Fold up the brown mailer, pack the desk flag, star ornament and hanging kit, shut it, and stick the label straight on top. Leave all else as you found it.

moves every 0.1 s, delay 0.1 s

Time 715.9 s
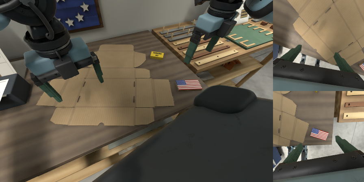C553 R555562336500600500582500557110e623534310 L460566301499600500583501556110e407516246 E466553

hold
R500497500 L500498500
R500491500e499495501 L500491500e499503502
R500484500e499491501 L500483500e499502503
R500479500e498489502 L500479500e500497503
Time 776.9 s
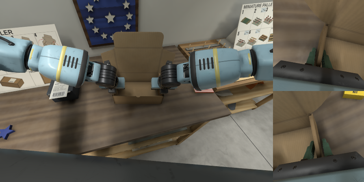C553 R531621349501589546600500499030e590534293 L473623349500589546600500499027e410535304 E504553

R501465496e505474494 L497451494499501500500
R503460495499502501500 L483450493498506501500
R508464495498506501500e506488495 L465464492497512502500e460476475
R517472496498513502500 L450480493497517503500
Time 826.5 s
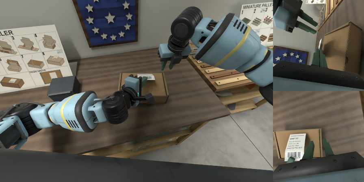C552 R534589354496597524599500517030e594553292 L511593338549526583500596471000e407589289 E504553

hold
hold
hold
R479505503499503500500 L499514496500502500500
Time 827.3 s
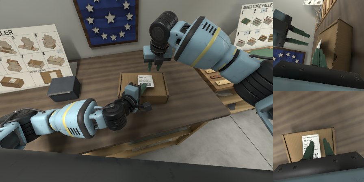C552 R518594356499598521600500508030e581554296 L511602335552526582499596470000e406593285 E504553

R485535501
R496529500500501500500
R499518500 L500499500500500500514
R500508500 L499499500
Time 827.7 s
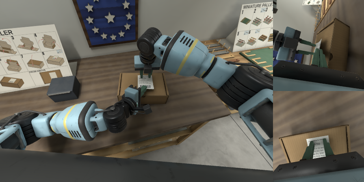C552 R511607356500598520600500503030e571559297 L511604335552526582499596471001e406594284 E504553

L500498500
R500503500 L500498500
L500498499
L500498489
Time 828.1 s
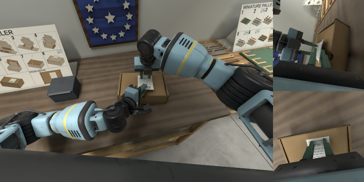C552 R511607357499598520600500504030e571560297 L511603335552526582499596470014e406594284 E504553

R500501500 L496496479500500500536e495501496
R500493498 L474491483e473491492
R500485493 L450484494e450478485
R500488481 L440480503e441468480
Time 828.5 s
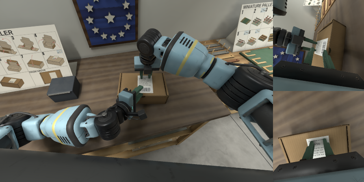C552 R511605356499598520600500504030e571559297 L503600328552526582499596470037e400593282 E504553

R500499472 L440480509e443462477
R501511480 L441480512e446459473
R501516493 L441479514e451456468
R500512499 L440480514e457455463
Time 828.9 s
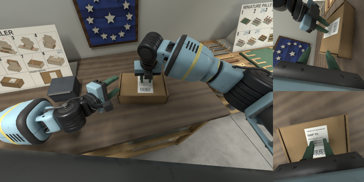C552 R511606347499598520600500504030e577560296 L476591332552526582499595470050e376577272 E504553

R499501500 L444480512
R500493498 L466488507
R500485494 L490496503
R501488481 L500500501
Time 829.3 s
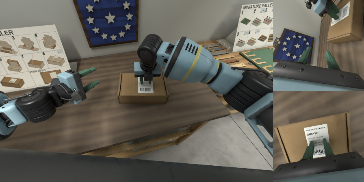C552 R511606346499598520600500504030e577561296 L458585336552526582499595470050e361561258 E504553

R500499471
R500510479
R500515492500500500500
R500511499
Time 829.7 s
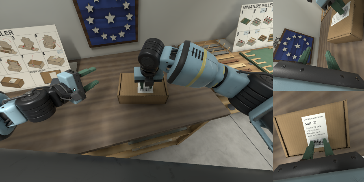C552 R511607338499598520600500504030e581563295 L458585336552526582499595470050e361561258 E504553

R501499501500500500530
R508475500e508485502
R518454499501499500500e517475501
R536454498e531477495
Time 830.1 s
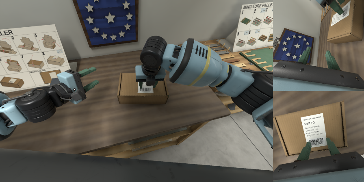C552 R514601337499598521600500504058e583561294 L458585336552526582499595470050e361561258 E504553

R551466496501499500500e544484487
R559474495502499500500e550489480
R560475495502498500500e550489475
R561475495502498500500
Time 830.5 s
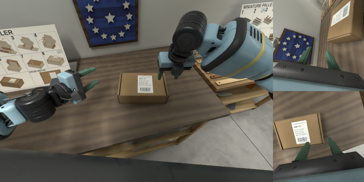C552 R536586335499597524600500506060e600554289 L458585336552526582499595470050e361561258 E504553

R556477496502499500500
R534486497
R511496499
hold
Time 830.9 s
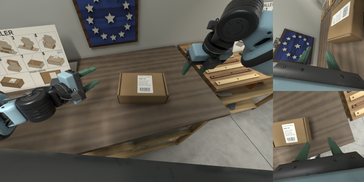C552 R555578334498596526600500507060e616550278 L458585336552526582499595470050e361561258 E504553

hold
hold
hold
R501500500
